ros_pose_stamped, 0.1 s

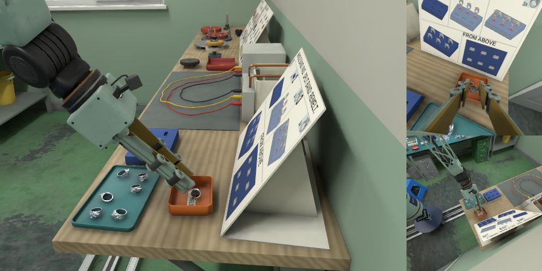R 744 -485 918, 13 -63 -77, -98 -21 0, 28. Base. Camera 172 -602 1295, 89 11 -44, 11 -99 -2
pose: {position: {x: 0.7436, y: -0.4849, z: 0.9181}, orientation: {x: 0.730, y: -0.592, z: 0.266, w: 0.214}}
gripper: {position: 0.0285}
base: {forward: 0.0000, left: 0.0000, turn_left: 0.000}

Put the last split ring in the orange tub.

pose: {position: {x: 0.7441, y: -0.4848, z: 0.9103}, orientation: {x: 0.730, y: -0.592, z: 0.266, w: 0.214}}
gripper: {position: 0.0210}
